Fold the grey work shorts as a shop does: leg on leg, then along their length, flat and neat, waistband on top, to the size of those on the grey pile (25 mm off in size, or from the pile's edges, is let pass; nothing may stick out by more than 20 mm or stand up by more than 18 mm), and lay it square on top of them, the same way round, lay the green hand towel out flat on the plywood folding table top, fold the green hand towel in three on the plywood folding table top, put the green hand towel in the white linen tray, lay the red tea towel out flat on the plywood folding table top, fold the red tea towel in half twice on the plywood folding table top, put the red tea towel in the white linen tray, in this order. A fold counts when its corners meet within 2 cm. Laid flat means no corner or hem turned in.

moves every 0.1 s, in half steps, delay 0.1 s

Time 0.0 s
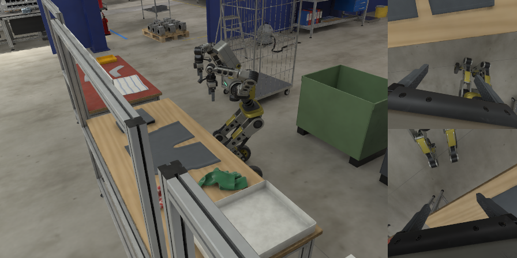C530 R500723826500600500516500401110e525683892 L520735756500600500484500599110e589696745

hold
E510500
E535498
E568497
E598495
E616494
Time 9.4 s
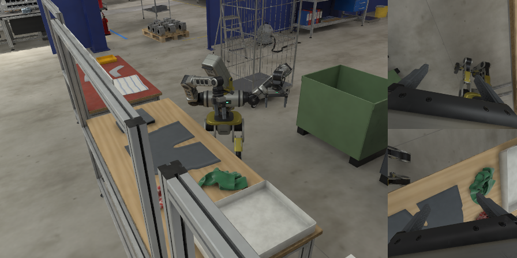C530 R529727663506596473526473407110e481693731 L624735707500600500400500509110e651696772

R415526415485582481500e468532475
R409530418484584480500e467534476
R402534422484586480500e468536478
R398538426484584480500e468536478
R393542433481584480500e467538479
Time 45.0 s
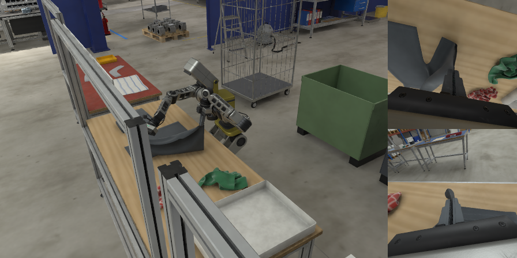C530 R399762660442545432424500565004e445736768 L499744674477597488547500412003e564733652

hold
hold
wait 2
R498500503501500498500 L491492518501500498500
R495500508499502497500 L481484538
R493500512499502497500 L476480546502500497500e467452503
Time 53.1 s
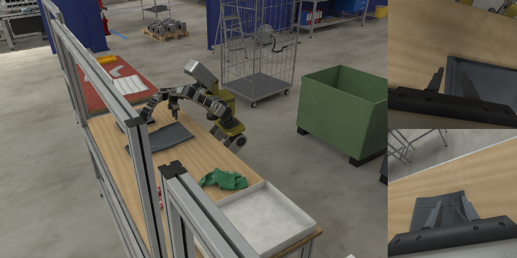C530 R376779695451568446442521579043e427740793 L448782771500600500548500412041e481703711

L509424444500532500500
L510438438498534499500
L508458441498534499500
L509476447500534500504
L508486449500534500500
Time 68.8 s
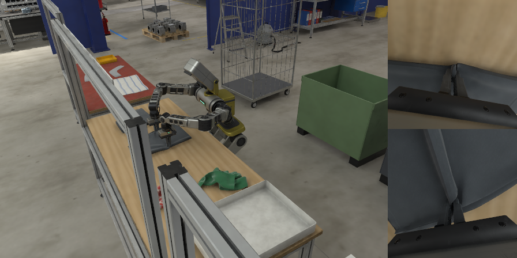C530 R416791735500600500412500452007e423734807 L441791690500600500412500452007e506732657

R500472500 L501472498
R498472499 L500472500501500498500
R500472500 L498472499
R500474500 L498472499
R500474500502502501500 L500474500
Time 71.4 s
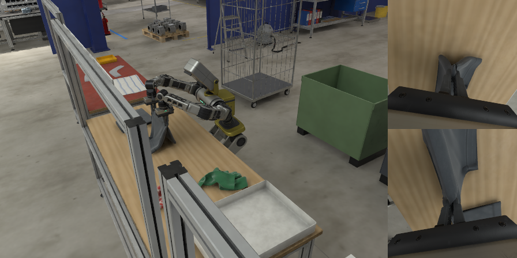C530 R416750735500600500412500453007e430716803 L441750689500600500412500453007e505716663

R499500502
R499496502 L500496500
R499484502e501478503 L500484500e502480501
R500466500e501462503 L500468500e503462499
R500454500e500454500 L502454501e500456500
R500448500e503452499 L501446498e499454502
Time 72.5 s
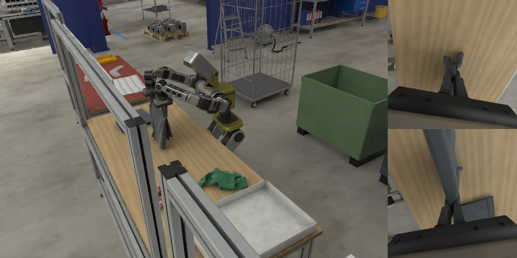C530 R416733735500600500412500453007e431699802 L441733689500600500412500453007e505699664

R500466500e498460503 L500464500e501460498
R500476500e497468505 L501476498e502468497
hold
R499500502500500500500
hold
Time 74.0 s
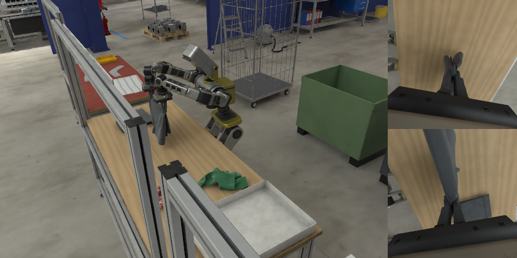C530 R415725735498600498412497452007e430690804 L441725689498600499412498453007e506690663

R495484497492500516500 L495482497492500516500
R493484496492500516500 L493484496491500518500
R493482496491500518500 L494484494489500517500
R495482497489500517500 L495482497489500517500
R494484499490500515500 L495484497491500518500
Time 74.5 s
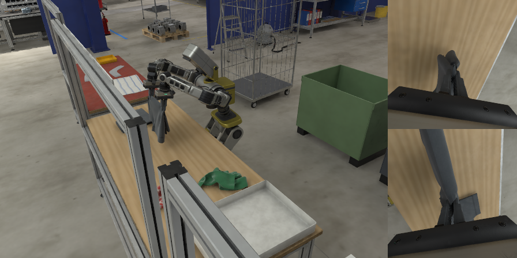C530 R414721734483598491414481453007e431686808 L440721688484598491413481454007e510688662

R492484497492500516500 L495484497492500516500
R493482496491500518500 L495482497492500516500
R494484499491500518500 L495482497489500517500
R495484497492500516500 L495486497490500515500
R497490498 L497492498495500508500
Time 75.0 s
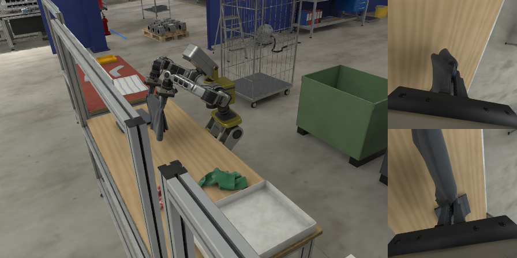C530 R412716733466592482419462456007e431684813 L438716687467592482418462457007e514687661

R500496500498500503500
R499500502 L500498500
hold
hold
hold
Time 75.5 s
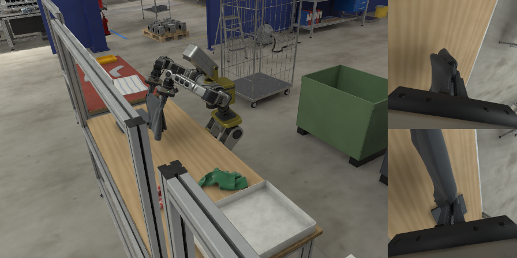C530 R412715733462590479421457457007e432683814 L437715687463591480420458457007e515687660

B499500500
B491500500
B477500500
B462500499
B451500499
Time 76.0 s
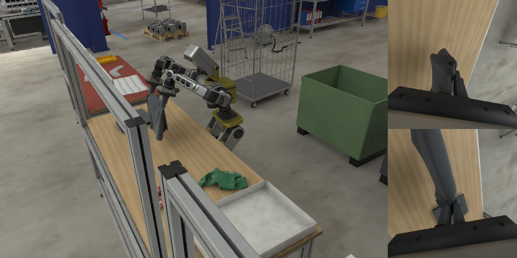C530 R415716734463591480420458457007e436684816 L441716689464591480420459457007e519687662

B445500499
R502498501 B444500499
B447500499
B454500500
B466500500
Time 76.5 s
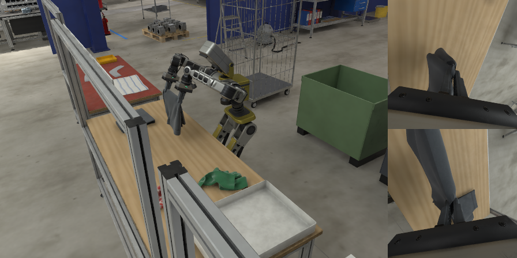C530 R442715747462590480420457457007e462683828 L468715701463591480420458458007e545687674

B481500500
B494500499
B501500494
B502500485
B500500476
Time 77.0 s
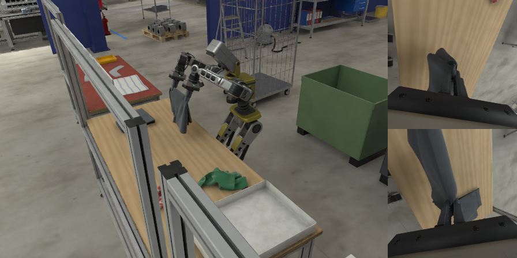C530 R451715752462590480420457458007e472683833 L476715706463591480419458458007e554687678

R501498503 B499500468
L499498502 B499500461
B500500453
R499500502 B500500446
B500500440
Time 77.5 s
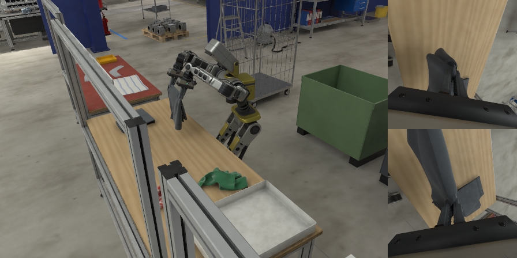C530 R447715765460590484416457467007e478683845 L467715717461591485415458468007e538687681

R501498503 B500500435
R501498503500502500500 B500500430
B500500427
B500500424
B500500421
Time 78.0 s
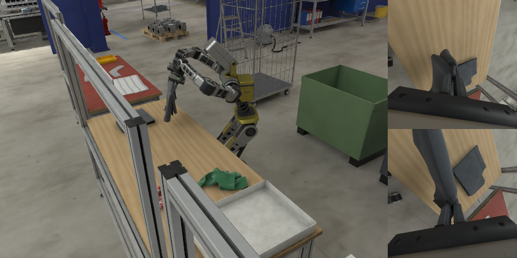C530 R443715796458590495410457489007e493683867 L450715744459591495410458489007e510687693

L500500502 B500500419
B500500420
B500500421
L502498498 B500500422
B500500424
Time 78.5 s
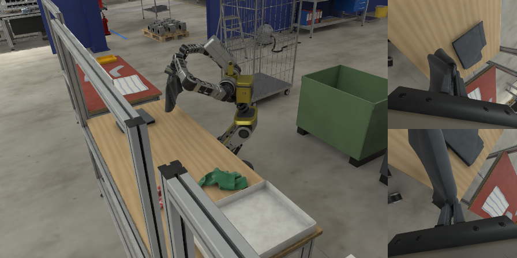C530 R451715838458590509412457520007e519683886 L440715787459591509411458520007e481687716

B500500428
B500500432
B500500437
B500500443
B500500450
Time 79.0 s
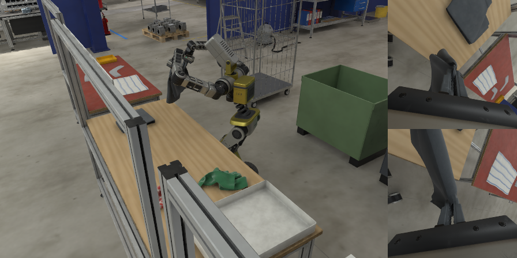C530 R467715868462590520420457543007e545683896 L443715821463591519420458543007e463687742

B500500457
B500500464
L499500498 B500500472
R499500498 B500500480
L498498497 B500500489
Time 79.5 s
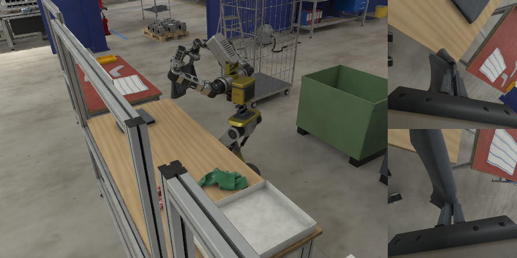C530 R480715883466590526428457555007e562683898 L449715841466591525428458555007e456687759

R499498498 B502500496
B510500500
R498500501 B523500500
B537500500
L497504502500500500500 B548500500
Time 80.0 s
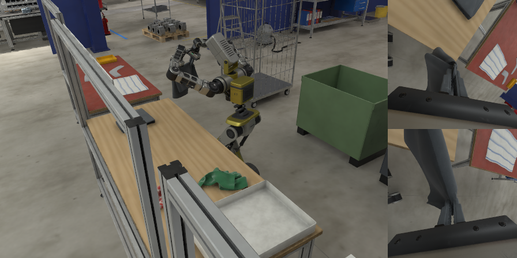C530 R478714887466590527429457556007e560683901 L446715846467591526429458557007e452687764

B556500499
B560500499
B560500499
B557500499
B551500499
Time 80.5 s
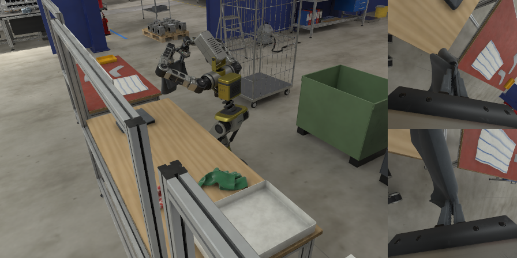C530 R458715906467590527429457557007e538683922 L426715865467591526429458557007e430687785

B542500500
B530500500
B517500500
B506500501
B501500506
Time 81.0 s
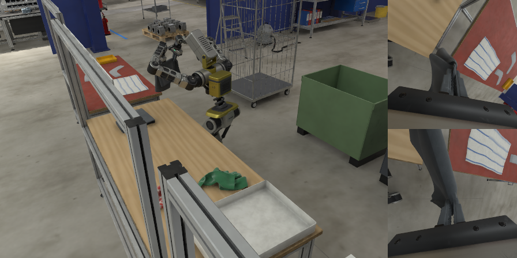C530 R440715923467591526429458557007e523683936 L408715882467591526429458557007e414687799

B501500513
B504500522
B506500530
R499500498 L499498498 B508500537
B509500543
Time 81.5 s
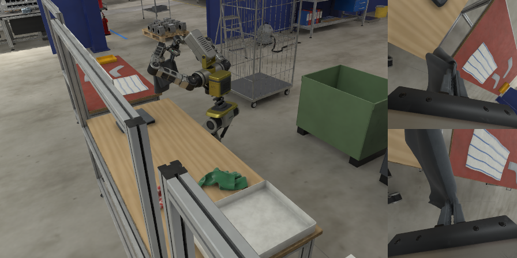C530 R434715918465590524426457552007e515683937 L405715875465591524426458552007e416687793

R499498498500498500500 B510500550
L499500498 B511500557
B512501562
L499500498500498500500 B513501567
B514501571
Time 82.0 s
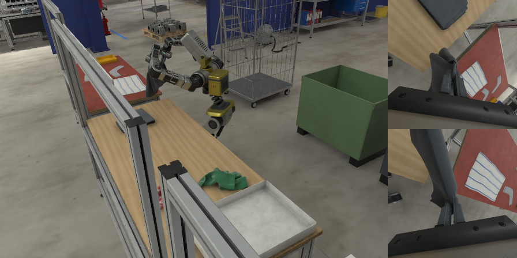C530 R414715901461590516417457535007e490683936 L394715852461591517417458536007e421687775

R500500500 B515501574
B515501577
B515501580
B515501581
B515501581
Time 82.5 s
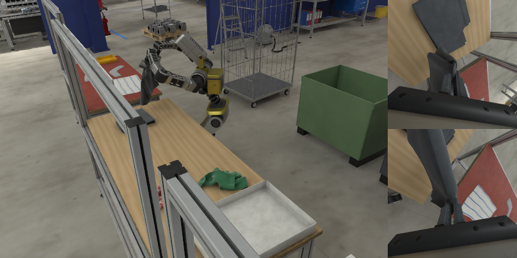C530 R392715870458591504410458510007e455684925 L387715818458591504410458510007e436687751

B515501581
B516501580
B515501578
B514501575
B514501571
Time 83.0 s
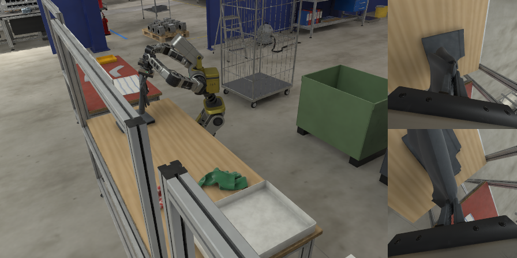C530 R380715831458591491411458482007e423684903 L392715780459591491411458482007e458687732

B513501567
B512501563
B511501557
B510500551
B509500545
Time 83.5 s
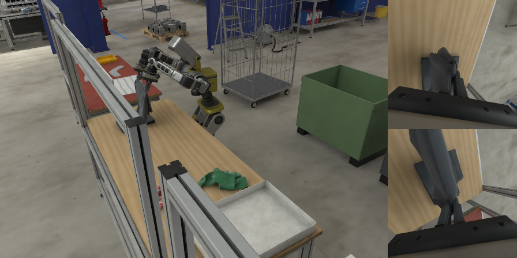C530 R380715798462591481419457460007e403684879 L404715752462591481419458460007e480687722

B507500538
R501498503 B506500530
L500498503 B504500523
B503500515
R499500502 L499498502 B501500507
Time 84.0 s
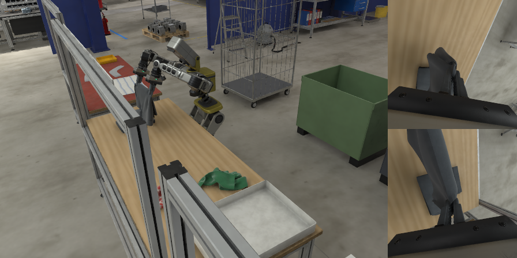C530 R383715781465590476425457449007e395683864 L413715738465591476425458449007e493687719

hold
hold
hold
hold
hold
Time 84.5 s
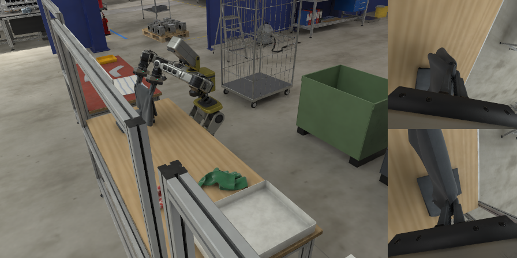C530 R383715780465590476426457449007e394684863 L414715737466591476425458448007e494687719

hold
hold
hold
hold
hold
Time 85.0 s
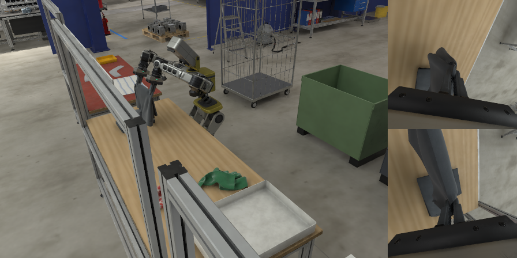C530 R383715780465590476426457449007e394684863 L414715737466591476425458448007e494687719

hold
hold
hold
hold
hold
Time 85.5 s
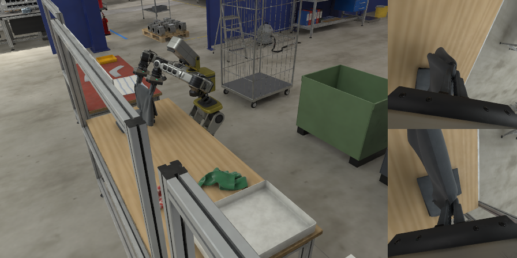C530 R383715780465590475426457449007e394684863 L414715737466591476425458448007e494687719

hold
hold
hold
hold
hold
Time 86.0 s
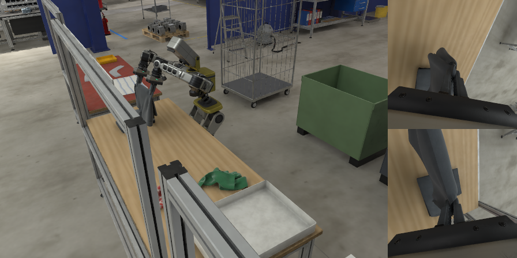C530 R383715780465590475426457448007e394684863 L414715737466591476425458448007e494687719

hold
hold
hold
hold
R478500508499500502500 L478500508499500502500
R455500518496500505500 L454500517496500505500
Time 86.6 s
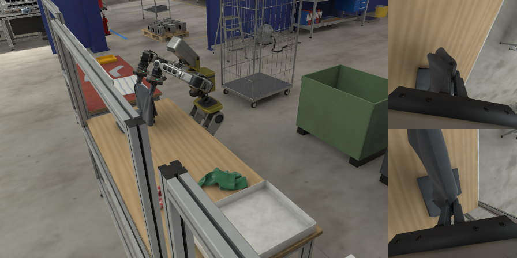C530 R383715780465590476426457448007e394684863 L414715737466591476425458448007e494687719

R444500522496500505500 L444500520496500505500
R448498521498500506500 L445500518496500505500
R450500519498500506500 L446498516497500508500
R448500521498502506500 L448500518497500508500
R447500519496502505500 L447500519496500505500
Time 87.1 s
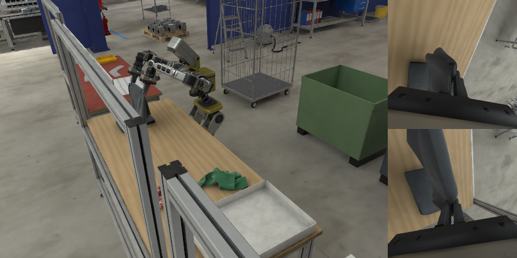C530 R370715785461588473428453450007e391687869 L400715742462588473427453450007e482686725

R448500518495500506500 L448500518496500505500
R448500521497500508500 L446500516497502508500
R448500521497500508500 L446500516497502508500
R448502518495500506500 L446502516495500506500
R446502516495502506500 L445502515495500506500
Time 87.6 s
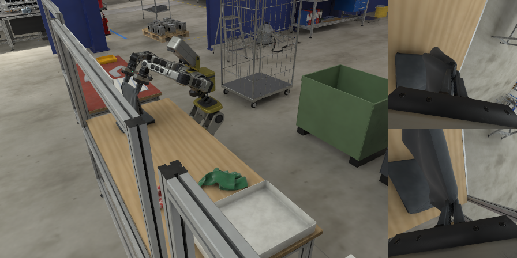C530 R357715790457585471430448452007e389690875 L386715747457586471429449452007e471685732

R446502516497502508500 L446502514494500508500
R446502514497500508500 L446502511495500509500
R446502511494500508500 L444502510495502509500
R447502506493502509500 L444502507494502511500
R446502501494502511500 L446504498491500511500
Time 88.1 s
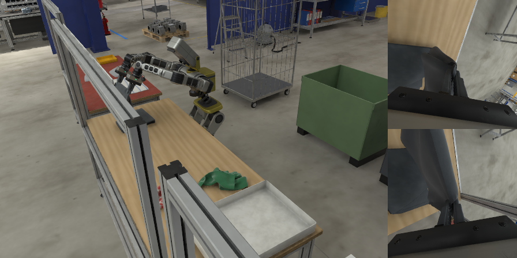C530 R340716794451581467433441455007e387694878 L369716751451581468433442455007e461687741

R445506492494500511500 L446504491491500511500
R447510486494500511500 L445508485494502511500
R450512483494500511500 L448514482495500509500
R452516480495500509500 L452518480494500508500
R451520482494500508500 L452520480493500509500
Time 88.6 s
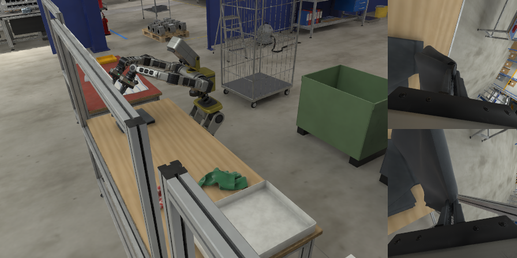C530 R325719792444574463438433459007e386698875 L354719748444575463438433459007e453692749

R454524481493500509500 L455524480494500511500
R458526482494500511500 L456526481494500511500
R464532484493500512500 L464532484491500511500
R473540489493500512500 L473540489491500511500
R488546499494500511500 L488546496494500511500
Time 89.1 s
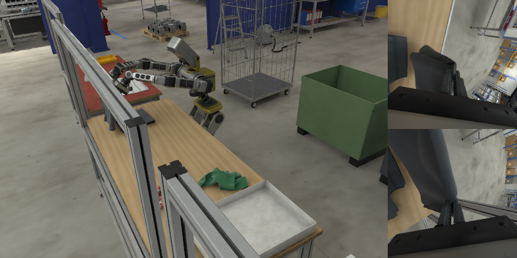C530 R313726787438567459444426463007e384704870 L342726743438567459444426463007e446699754

R502544501494500508500 L502546501495500509500
R506528502e496506515 L506526502
L504508501499500502500
hold
hold
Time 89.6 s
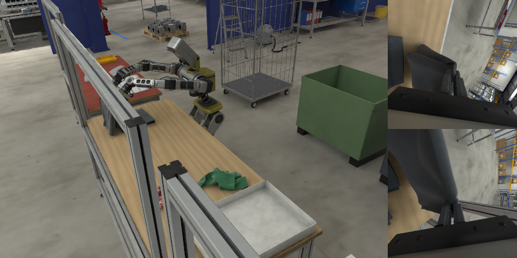C530 R312735787434562457448421466007e383707873 L341735743434562457448421466007e447703750

hold
hold
hold
hold
hold
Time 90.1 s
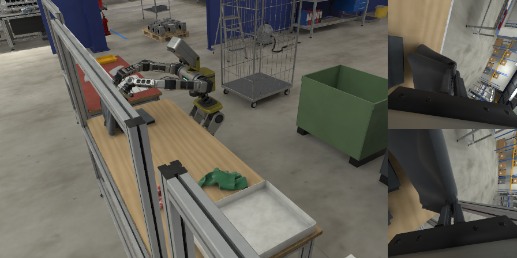C530 R312735787435562457448421466007e383707873 L341735743434562457448421466007e447703750

hold
hold
hold
hold
hold
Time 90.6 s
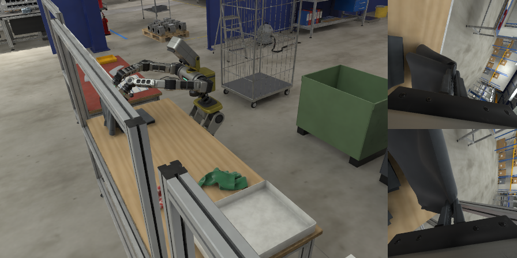C530 R312735787435562457448421466007e383707873 L341735743434562457448421466007e447703750

hold
hold
hold
hold
hold
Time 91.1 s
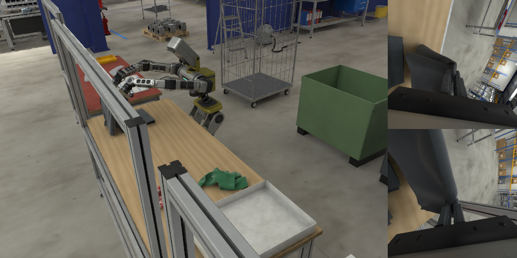C530 R312735787435562457448421466007e383707873 L341735743434562457448421466007e447703750

hold
hold
hold
hold
hold
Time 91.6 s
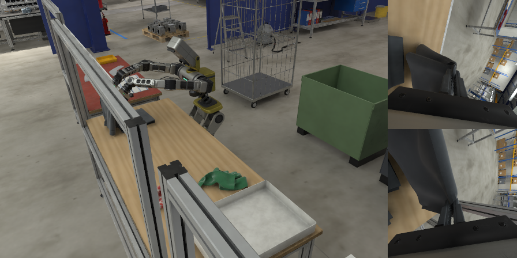C530 R312735787435562457448421466007e383707873 L341735743434562457448421466007e447703750

hold
hold
hold
hold
hold
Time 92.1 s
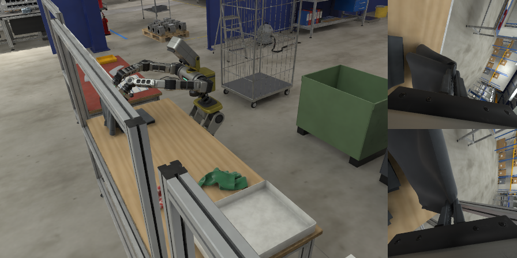C530 R312735787435562457448421466007e383707873 L341735743434562457448421466007e447703750

hold
hold
hold
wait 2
R512504507 L513506505499500502500
R526512513499500502500 L525514510
